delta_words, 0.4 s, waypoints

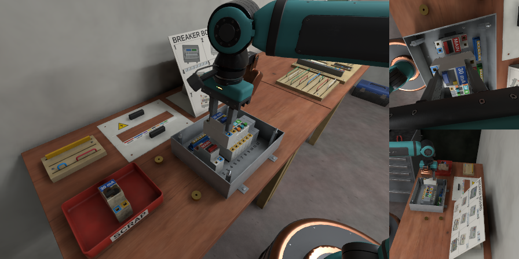R 78 314 396, 0 100 0, -70 0 71, 44. Base. Camera 460, 2 66 75, 100 -3 0

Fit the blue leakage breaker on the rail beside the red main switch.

R down 12 away 1 tipaway 0 close 10 B500500500
